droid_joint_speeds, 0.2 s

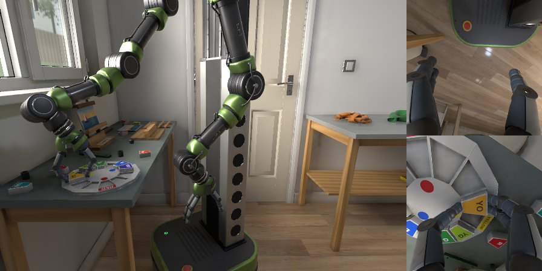R joints -30 37 38 19 -109 30, 509 68 771, 2 0 -100, 100 1 2, 42, tips 0 -29 145, 12 30 146, -12 30 146. L joints -3 -27 77 0 -90 0, 111 219 578, 0 0 -100, -100 5 0, 126, tips 0 75 145, 12 -74 147, -12 -74 147. Torso joints 661. Base. Camera 477 864 1089, -47 -84 -26, -87 49 -1

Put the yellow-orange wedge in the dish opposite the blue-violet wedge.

[0.01, -0.06, 0.12, 0.01, -0.01, -0.01, 0.68, 0.000, -0.038, 0.007, 0.000, 0.028, 0.004, 0.000, 0.028, 0.004, 0.00, 0.00, 0.00, 0.00, 0.00, 0.00, 0.00, 0.000, 0.000, 0.000, 0.000, 0.000, 0.000, 0.000, 0.000, 0.000, 0.000, 0.000, 0.000, 0.00]
